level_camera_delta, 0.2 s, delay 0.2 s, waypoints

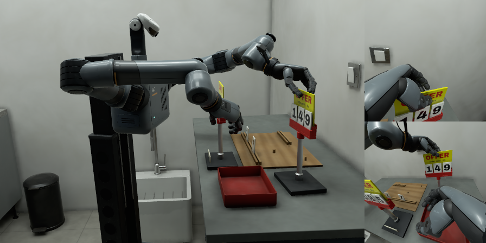R 118 298 1088, -13 70 70, 99 15 3, 40, tips 17 18 124, 26 75 125, 6 75 124, -15 75 121. L 381 212 1090, 15 69 -71, -99 15 -7, 15, tips 17 -31 123, 25 -62 124, 6 -62 124, -14 -62 120. Base. Camera 1384, -1 26 97, 100 5 0

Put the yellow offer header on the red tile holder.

R500500500500500499499t500501500i500499500m500499500r500499500 L486464556499501501525t500512500i501487500m500487500r499487500 B500500500
